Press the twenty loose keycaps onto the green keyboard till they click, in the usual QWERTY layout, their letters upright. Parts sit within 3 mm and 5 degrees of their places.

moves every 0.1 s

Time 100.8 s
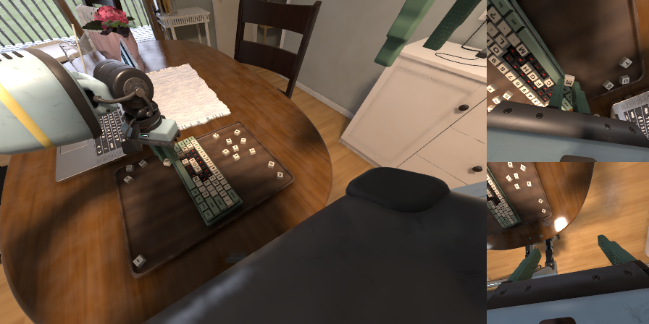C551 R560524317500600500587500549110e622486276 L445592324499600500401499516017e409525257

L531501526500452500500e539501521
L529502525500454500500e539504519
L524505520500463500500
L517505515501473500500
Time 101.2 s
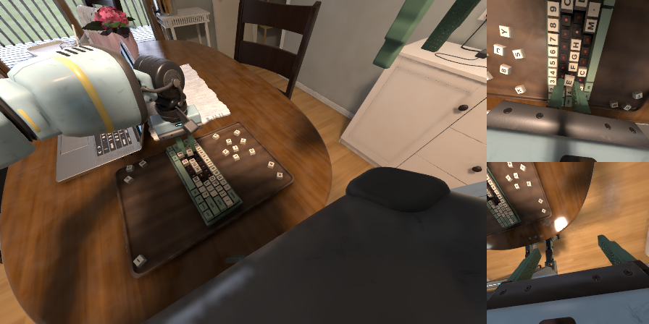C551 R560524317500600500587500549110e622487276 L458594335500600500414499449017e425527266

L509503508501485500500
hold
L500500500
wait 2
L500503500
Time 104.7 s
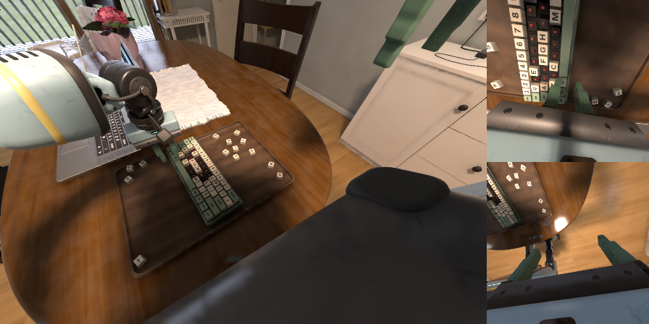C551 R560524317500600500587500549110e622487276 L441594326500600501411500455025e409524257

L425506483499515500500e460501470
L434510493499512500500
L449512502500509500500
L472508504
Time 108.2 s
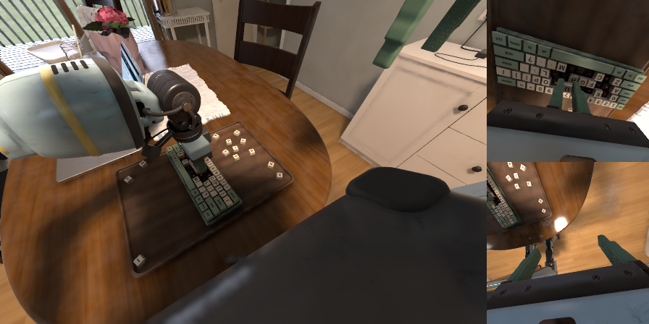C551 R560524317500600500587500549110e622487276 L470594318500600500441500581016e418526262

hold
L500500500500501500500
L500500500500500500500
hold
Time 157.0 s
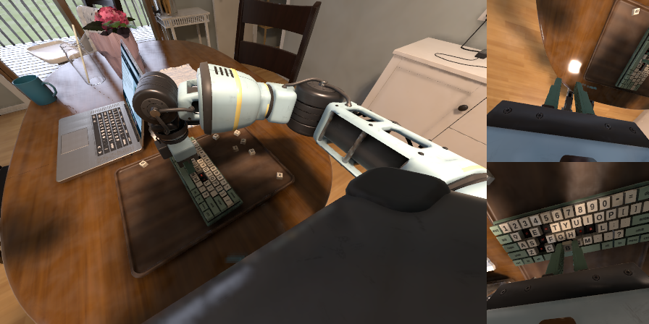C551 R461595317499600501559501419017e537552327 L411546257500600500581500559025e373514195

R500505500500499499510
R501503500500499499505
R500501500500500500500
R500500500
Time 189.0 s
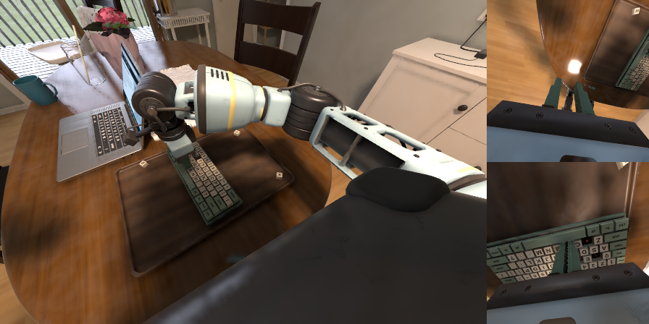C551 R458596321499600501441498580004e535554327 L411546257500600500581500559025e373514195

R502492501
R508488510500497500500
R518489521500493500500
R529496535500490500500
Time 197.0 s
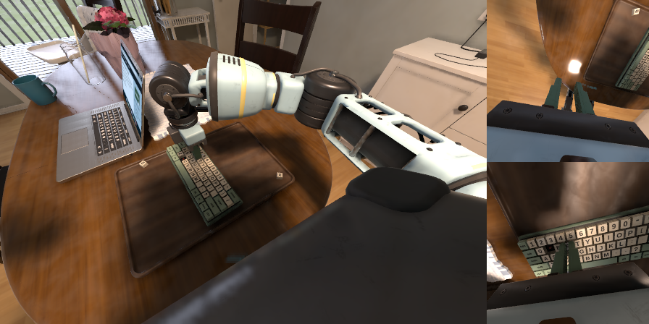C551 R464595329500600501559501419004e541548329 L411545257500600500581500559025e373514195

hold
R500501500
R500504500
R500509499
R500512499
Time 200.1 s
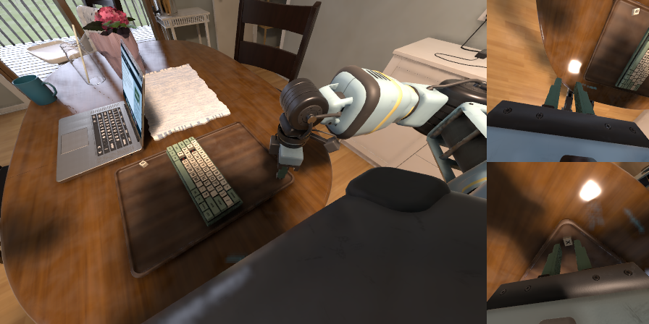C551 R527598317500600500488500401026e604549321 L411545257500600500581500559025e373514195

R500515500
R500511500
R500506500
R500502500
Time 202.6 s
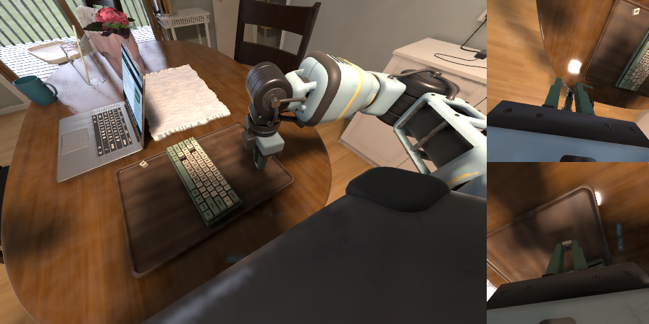C551 R507592320500600500547500412017e587547328 L411546257500600500581500558025e373514195

R442501509500448500500e444500513
R442500509500448501500e445498508
R442500510500448501500
R442500510501448501500
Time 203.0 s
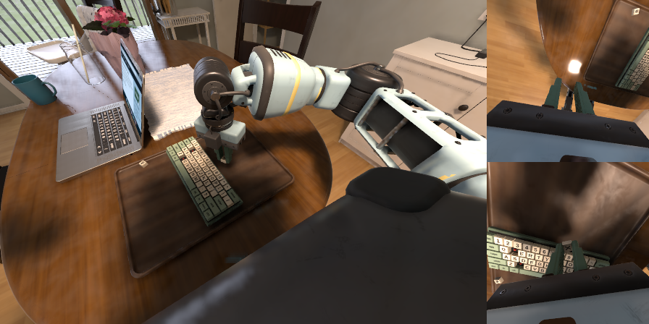C551 R483591323500600500595500469017e562546332 L411545257500600500581500559025e373514195

R442501510501447501500
R444502510500449501500
R446503509500451501500
R455504508501459501500
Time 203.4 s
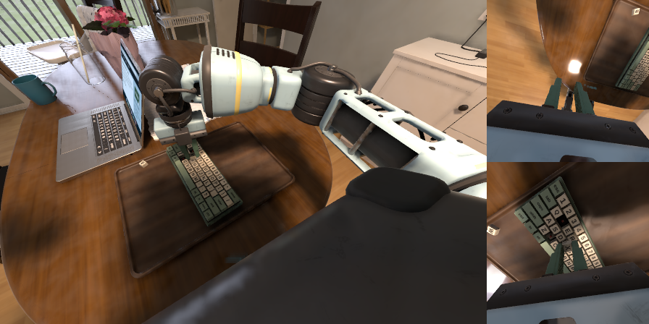C551 R459592327500600500591500541017e539545329 L411545257500600500581500559025e374514195

R467505506501469501500
R482504504501482501500
R494502502
hold
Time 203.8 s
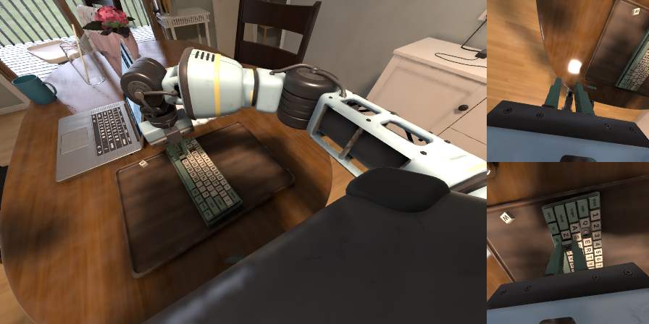C551 R452593328499600501580500560017e530545325 L411545257500600500581500558025e373514195

hold
R500503501
R501506501
R501507500500500499500
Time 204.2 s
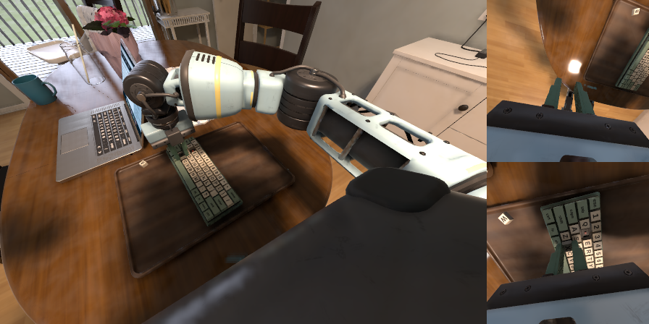C551 R453594328499600501580500559017e531545325 L411545257500600500581500559025e374514195

R500505500500500499510
R500503500500500500505
R500501500
hold
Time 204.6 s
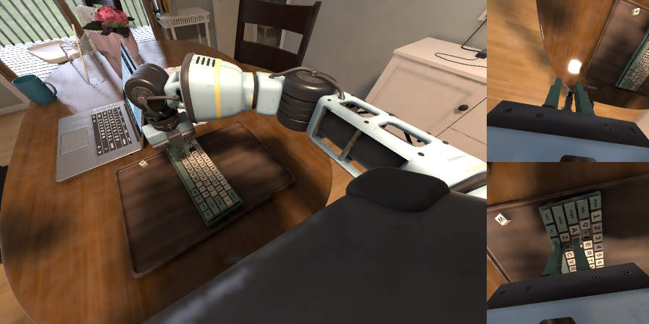C551 R453596328500600501580500560022e530546325 L411545257500600500581500559025e374514195

hold
R500498500
R500496500
hold
hold
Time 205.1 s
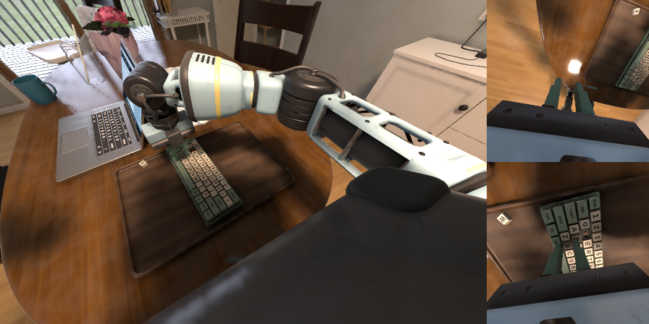C551 R453595328500600501580500559022e530545325 L411545257500600500581500559025e373514195

hold
R499500500500500500485
hold
hold
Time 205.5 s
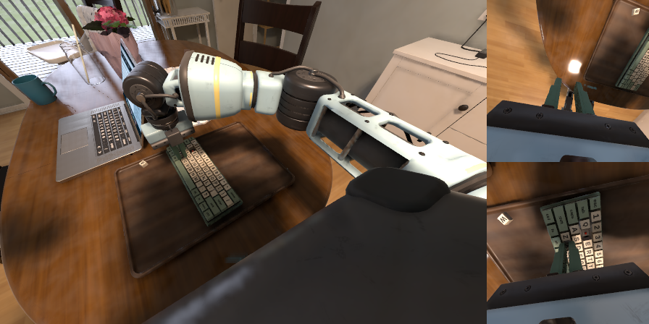C551 R452595328500600501580500559004e530545325 L411545257500600500581500559025e373514195

hold
R500502500
R500505500
R500509500
R500511500
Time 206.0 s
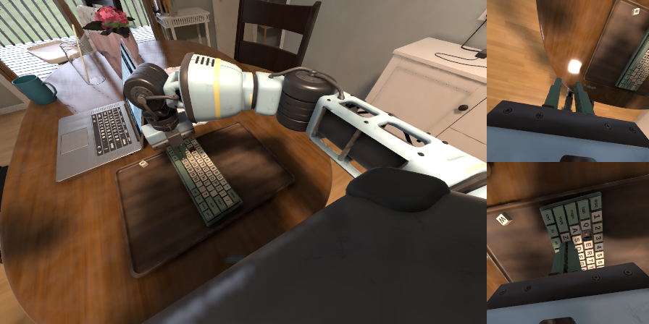C551 R452596329499600501580500559004e530546325 L411545257500600500581500559025e373514195

R501514500
R501514500
hold
hold
R500502500499500499522 L500505508500491500500
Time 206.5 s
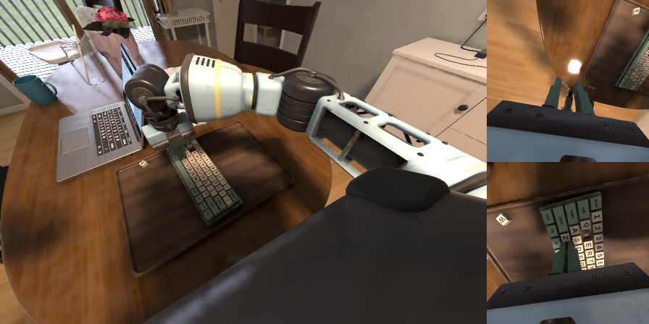C551 R452596329499600501580500559004e530546326 L411545257500600500581500558025e373514195

R502491500 L502511516500479500500
R512482500 L504518525500466500500
R525476497 L505522529500457501500e504496521
R541471496499500500500 L506524532500453501500e506494524
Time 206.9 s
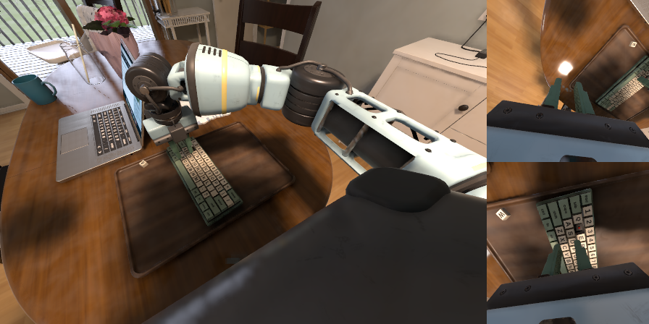C551 R458590328500600501580500559026e535543327 L412552266500600500547500588025e375514202

R551466495 L505524533500453501500e507496526
R557463494 L505525533500453500500e507501527
R558462494e555474507 L505524533501452500500e508501527
R558461494e556469502 L505525533501452501500e509501527
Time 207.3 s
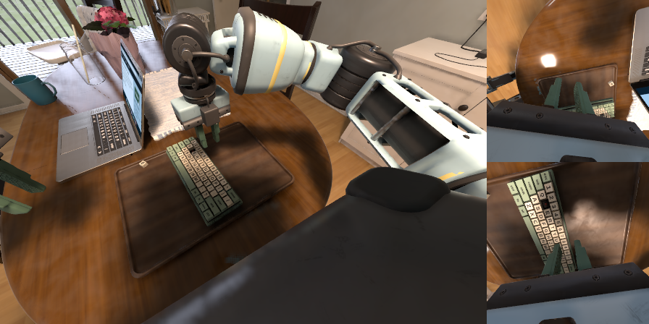C551 R477577326500600500580500560026e557536332 L414562279500600499488501599025e378513213

R558461494e556467496 L506524532500452501500e511500528
R558461494e555473492 L506525532500452500500e512501528
R558461494e556474487 L505524533501452500500
R558461493499500500500e555478483 L505524533501452500500
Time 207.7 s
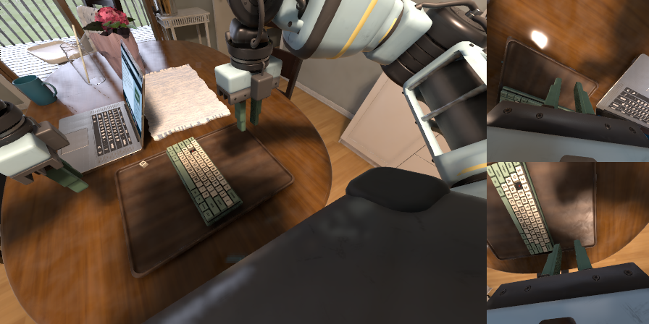C551 R502561324500600500580500559026e580524329 L416572293500600500426500568025e383514226

R557462493e552485481 L505524533500452500500
R546469495 L505524533500453501500
R534478497 L505525532500453501500
R518488499 L505525533501452500500
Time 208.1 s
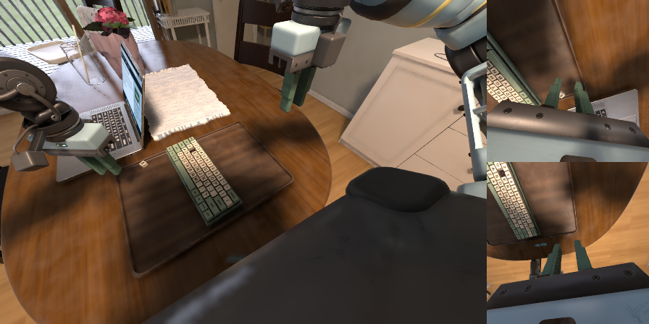C551 R523548322500600500581500559026e597520322 L418583307500600499400500504025e390517239

L505525532501452500500
L506524533500452500500
L506522532500454500500
R500500500 L504519525500463501500
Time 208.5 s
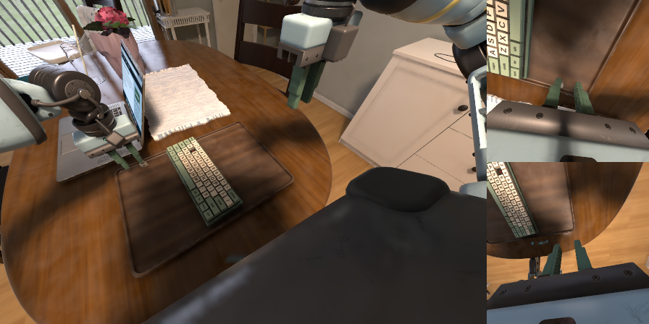C551 R527546321500600500581500559026e599520322 L421593321501600500422500438025e400524251

L503514518501473501500
L502507510501485500500
hold
L499500500
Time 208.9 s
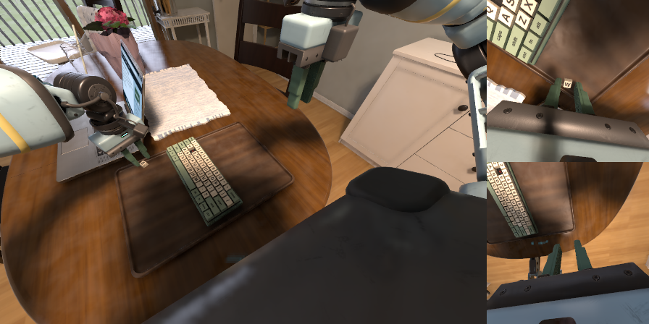C551 R527546321500600500581500559026e599520322 L422598327500600500447500415025e404527255

hold
hold
L500500500
L500504500
L499510500500500501500
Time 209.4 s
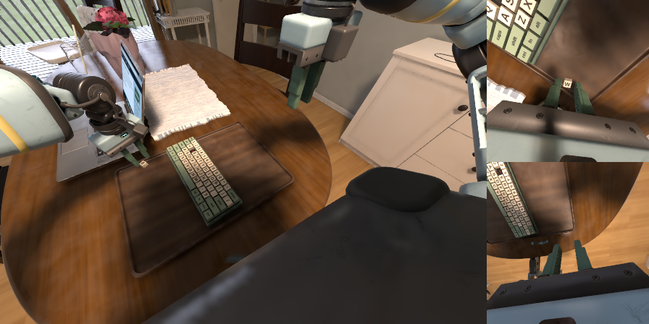C551 R527546321500600500581500559026e598520322 L422599327500600500447500415025e404527255

L498514500
L499513500
L500509500
hold
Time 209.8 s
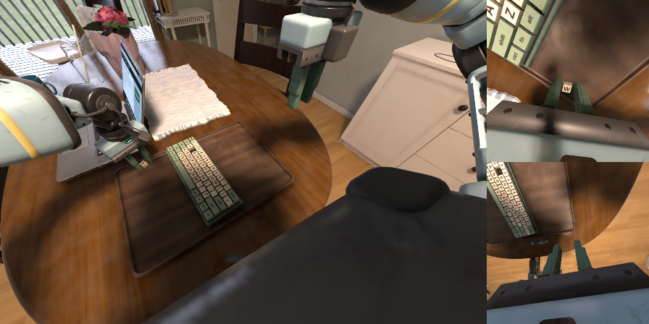C551 R527546321500600500581500559026e599520322 L421604327499600500447500415025e404530255

hold
L500500500500500500487
hold
hold
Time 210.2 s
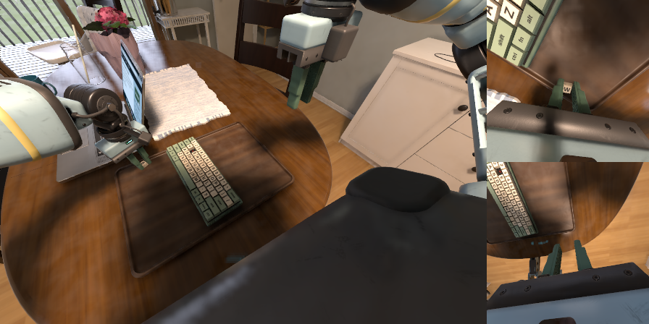C551 R527546321500600500581500559026e599520322 L421604327499600500447500415017e404530255

hold
hold
L500500500500500500494
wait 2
L500489500
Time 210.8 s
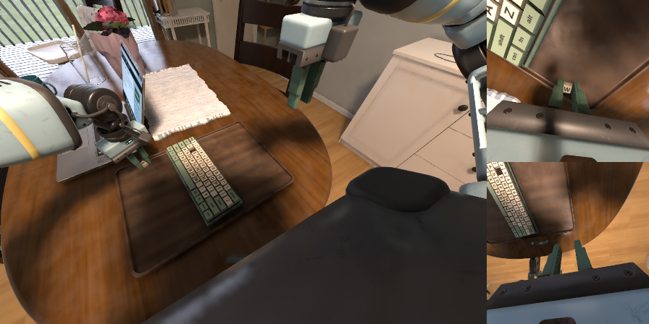C551 R527546321500600500581500559026e599520322 L421604327499600500447500415016e404530255

L502477500500498500500e501485499
L514472502500489500500e508481502
L528477504500478500500e515482506
L544487508500465500500
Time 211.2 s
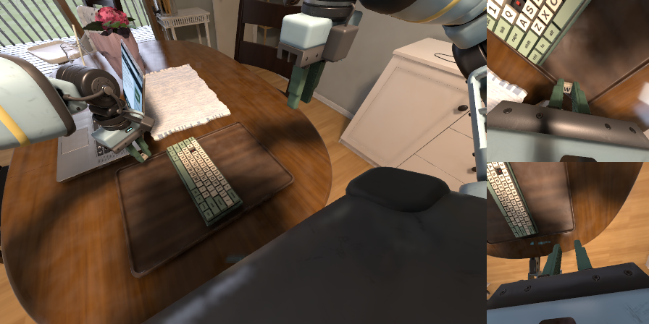C551 R527546321500600500581500559026e599520322 L427594328499600500461500408016e407523256

L555495511500455500500
L559502515500450500500
L557503518500449500500
L547504519500456499500
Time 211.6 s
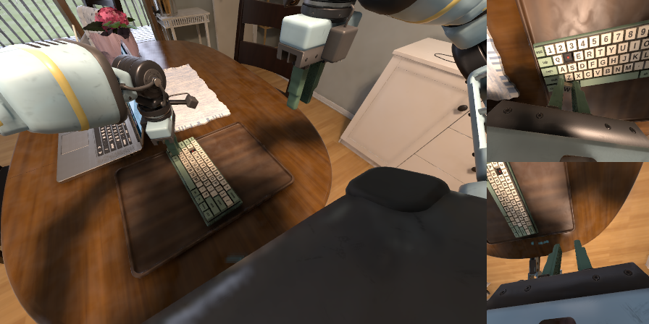C551 R527546321500600500581500559026e598520322 L451594335499600500530500405016e424522265

L533504517501467500500
L517503511501482500500
L506502504
hold
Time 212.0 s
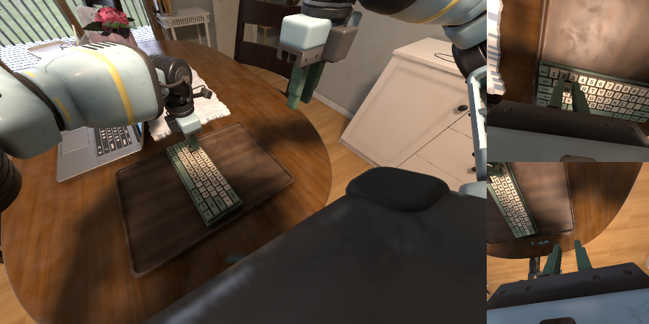C551 R526546321500600500581500559026e598520322 L460595339499600500558501418016e435525268

L499500500500500500500
hold
hold
L499503500
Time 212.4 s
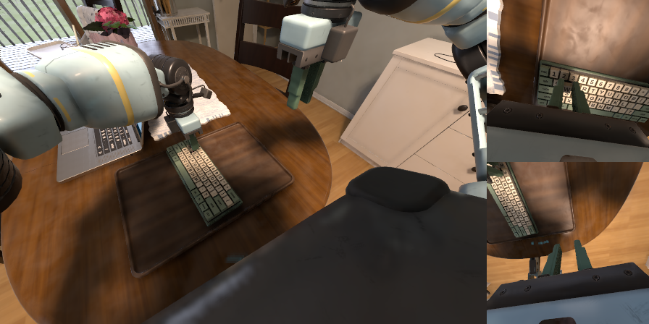C551 R526546321500600500581500559026e598520322 L460595339499600500558501418016e435525268

L499506500
L499506500500499500500
L500505500500499500510
L500503500500500500506
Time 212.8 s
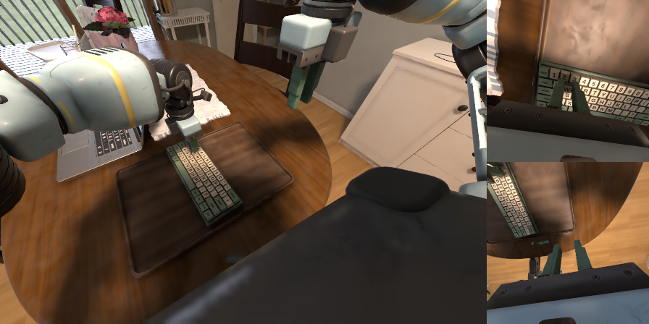C551 R527546321500600500581500559026e599520322 L459597339499600500558501419016e435527268

hold
hold
hold
L498498498
L495496496
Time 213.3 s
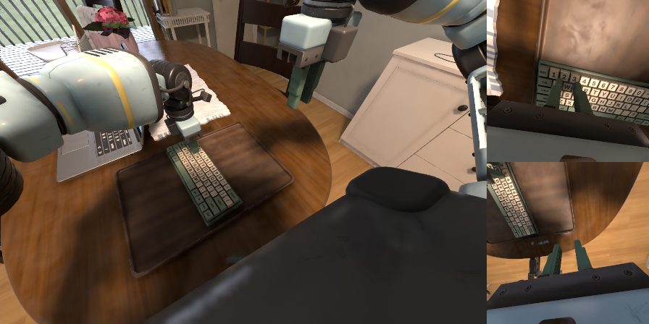C551 R527546321500600500581500559026e598520322 L459597339499600500558501419022e434527268

L495497497
hold
hold
L500499500500500500484
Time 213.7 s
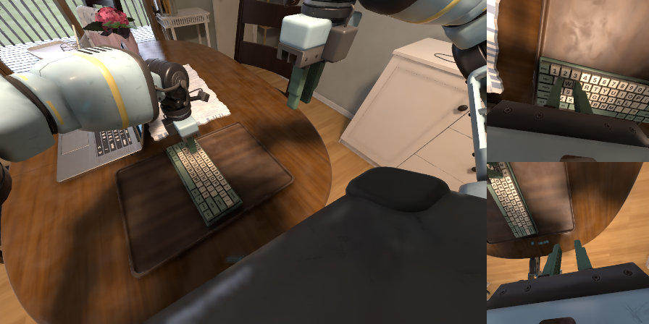C551 R527546321500600500581500559026e598520322 L458597338499600500558501419022e432525268

hold
hold
hold
L500501500
L500503500
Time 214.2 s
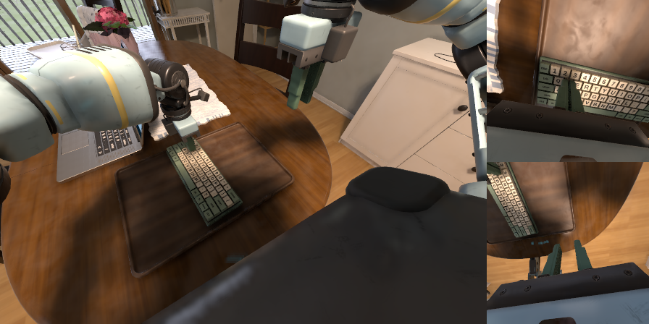C551 R527546321500600500581500559026e599520322 L458596338499600501558501419002e432525268

L500507500
L500510500
L500513500
L500513500
